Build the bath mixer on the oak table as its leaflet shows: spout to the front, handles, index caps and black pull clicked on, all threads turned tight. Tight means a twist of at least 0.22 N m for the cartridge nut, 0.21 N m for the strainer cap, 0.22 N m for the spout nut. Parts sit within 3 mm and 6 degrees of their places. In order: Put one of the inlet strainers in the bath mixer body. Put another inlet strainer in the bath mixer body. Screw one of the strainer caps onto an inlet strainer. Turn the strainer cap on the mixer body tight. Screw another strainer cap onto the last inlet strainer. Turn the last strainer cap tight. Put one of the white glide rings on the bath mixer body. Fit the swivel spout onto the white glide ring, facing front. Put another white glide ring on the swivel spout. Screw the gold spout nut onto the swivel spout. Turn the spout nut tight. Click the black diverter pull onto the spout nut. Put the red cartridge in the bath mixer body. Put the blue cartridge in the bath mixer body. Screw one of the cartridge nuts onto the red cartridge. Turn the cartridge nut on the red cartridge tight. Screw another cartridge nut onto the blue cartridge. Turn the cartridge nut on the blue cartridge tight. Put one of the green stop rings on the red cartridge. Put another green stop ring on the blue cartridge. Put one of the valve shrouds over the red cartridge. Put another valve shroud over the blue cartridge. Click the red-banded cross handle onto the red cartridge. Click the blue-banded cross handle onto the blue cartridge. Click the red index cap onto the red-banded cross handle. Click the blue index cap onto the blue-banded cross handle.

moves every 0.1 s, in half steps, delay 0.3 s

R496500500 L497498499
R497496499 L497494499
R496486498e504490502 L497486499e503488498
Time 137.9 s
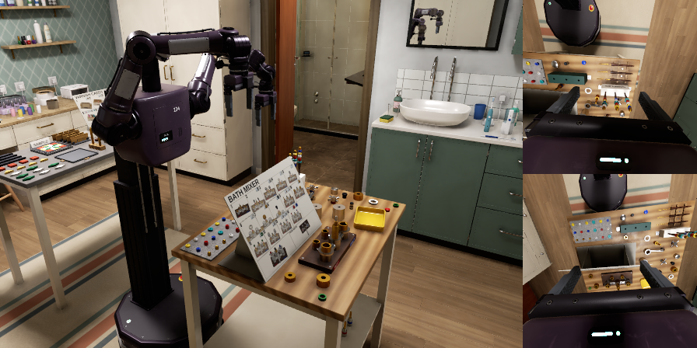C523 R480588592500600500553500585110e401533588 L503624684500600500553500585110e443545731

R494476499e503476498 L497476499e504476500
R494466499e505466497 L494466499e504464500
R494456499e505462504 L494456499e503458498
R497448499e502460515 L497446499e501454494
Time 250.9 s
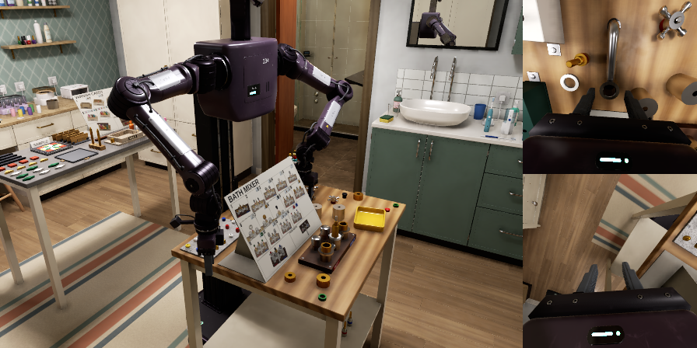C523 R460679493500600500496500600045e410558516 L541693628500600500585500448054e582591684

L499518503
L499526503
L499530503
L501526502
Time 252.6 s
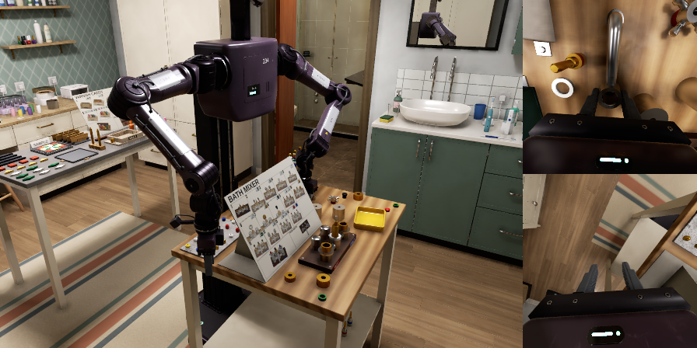C523 R460679493500600500496500600045e410558516 L541700628500600500585500448039e580594683

L499498503498500501490
hold
L499500503
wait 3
L499486503500502500500
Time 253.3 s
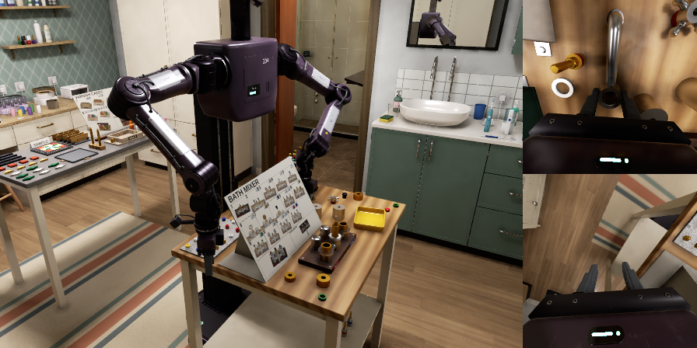C523 R460679493500600500496500600045e410558516 L541700628500600500585500448039e580594683

L500468500500508500500
L506446494500516500500
L513428487500524500500e520470487
L527418469500536500500e524464471
L540420451502546499500e526464458
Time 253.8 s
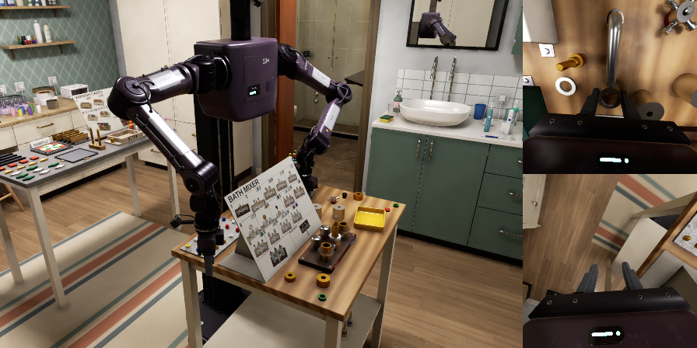C523 R460679493500600500496500600045e410558516 L541694627500600500582500442039e582592684

L553434434502552499500e524466445
L563450423500554500500e519468441
L563462416500558500500e515470434
L555468411499560498500e514460420
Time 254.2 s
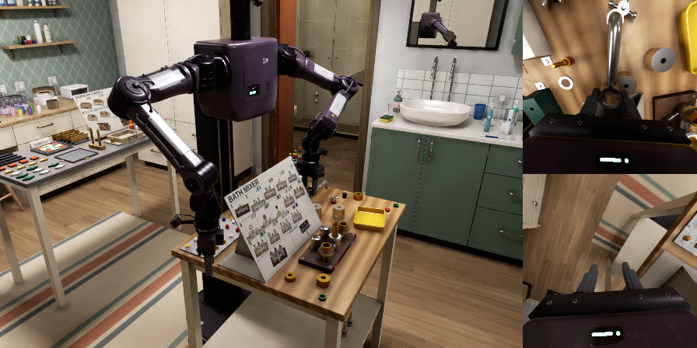C523 R460679493500600500496500600045e411558516 L549677616500600500558500419039e587584676

L546468405499560498500e507458410
L534466401499560498500e499452401
L520468396499558498500e489454396
L508468393499556498500e476464394
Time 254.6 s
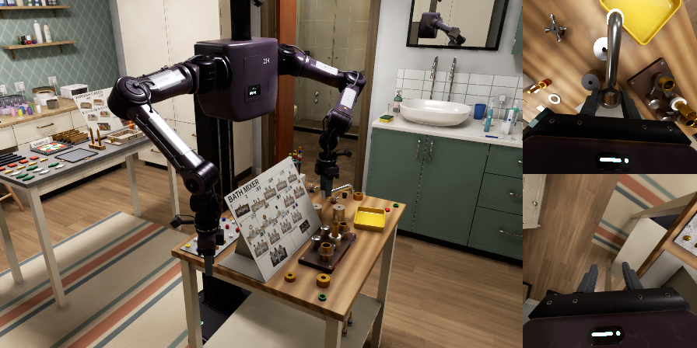C523 R460679493500600500496500600045e410558516 L562670596499600500516500401039e590575659

L495468394499554498500
L489470396499550498500
L485478405499540498500
L486488417499532498500
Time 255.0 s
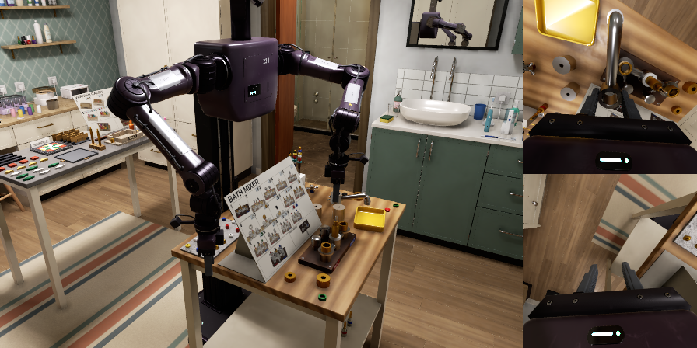C523 R460679493500600500496500600045e410558516 L564663571499600500472500404039e586567637

L489502438499520498500
L494514461497510499500
L498532485497504499500
L500544500
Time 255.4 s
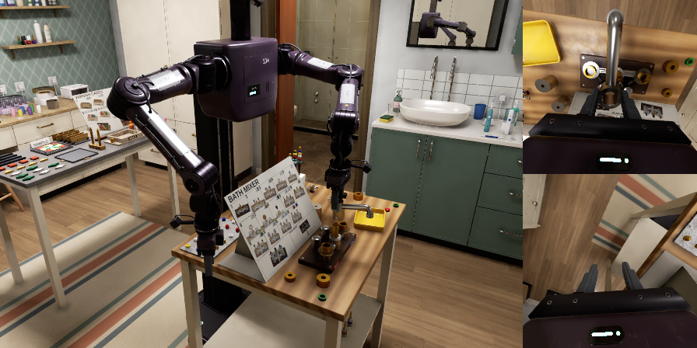C523 R460679493500600500496500600045e410558516 L561661552500600501449501414039e575565620

L501540506
L499526503
L499512503
hold
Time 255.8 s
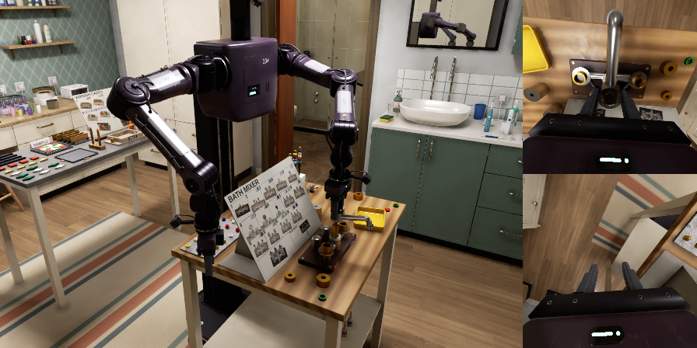C523 R460679493500600500496500600045e410558516 L561670550500600500448500415039e571570617

hold
hold
hold
hold
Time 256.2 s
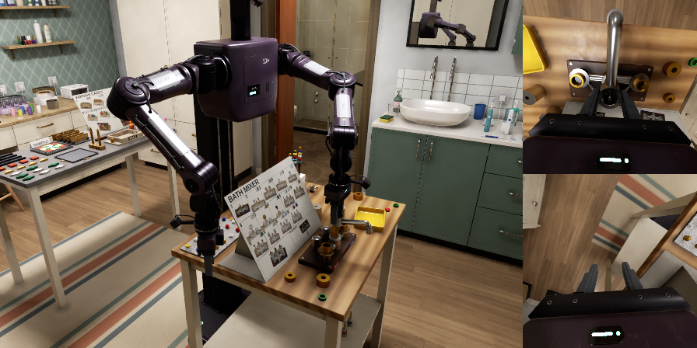C523 R460679493500600500496500600045e410558516 L561672550500600500448500415039e570571617

hold
L499496506
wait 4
L494498506
L493500507499498498500
hold
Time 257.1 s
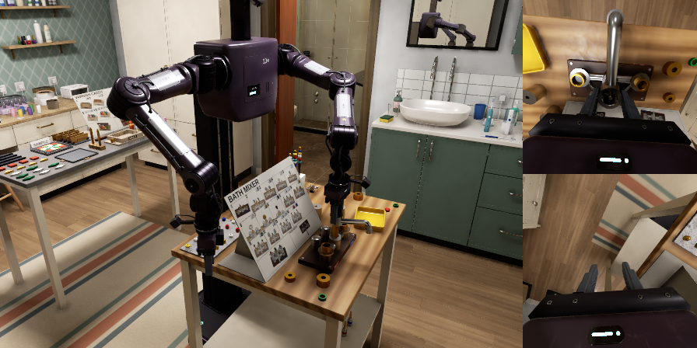C523 R460679493500600500496500600045e410558516 L561672550500600500448500415039e571571617

L499500503
L499504503
L499506503
L500506504
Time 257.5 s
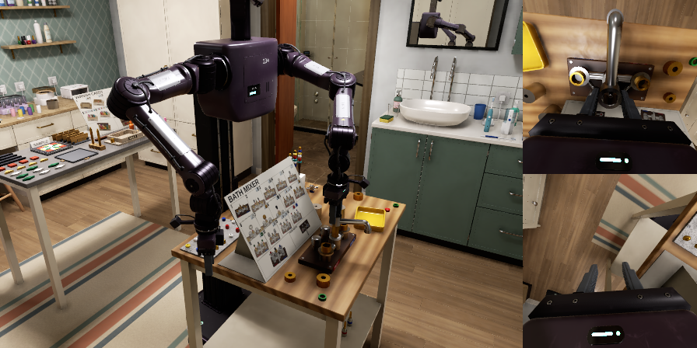C523 R460679493500600500496500600045e410558516 L560672551500600500449500414039e571571617

L500508504
L499510506
L497510507
L496508505
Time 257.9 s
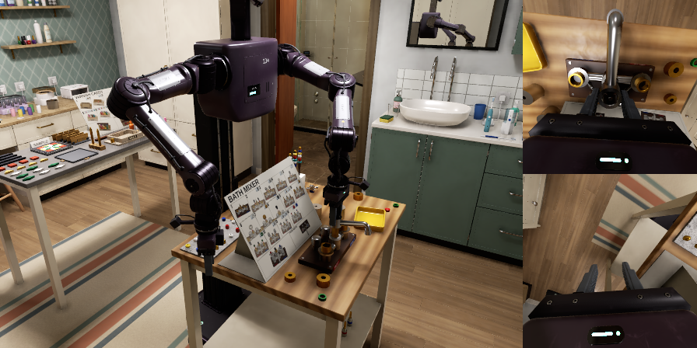C523 R460679493500600500496500600045e410558516 L561674550501600500449500414039e570572617

L496508505
L496508505
L497508507
L497508507
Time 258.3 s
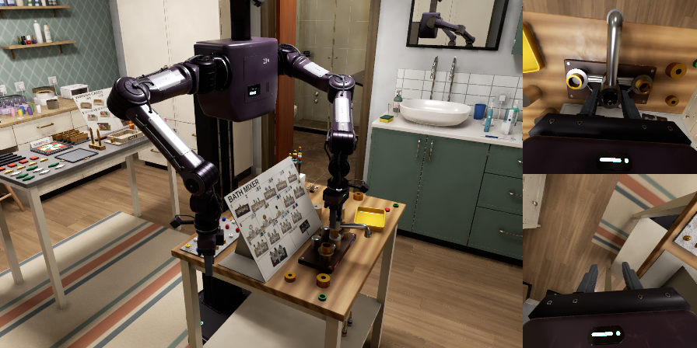C523 R460679493500600500496500600045e410558516 L561677550501600500449500414039e569574617

L496508505
L496510505
L497510507
L497508507
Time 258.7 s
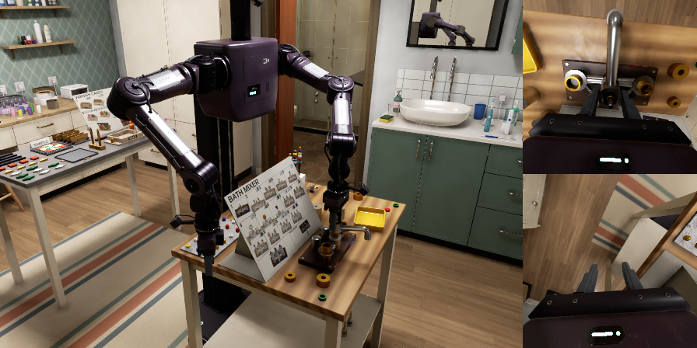C523 R460679493500600500496500600045e410558516 L561679550500600500449500414039e568575616

L496508505
L496508505
L496508505
L496508505
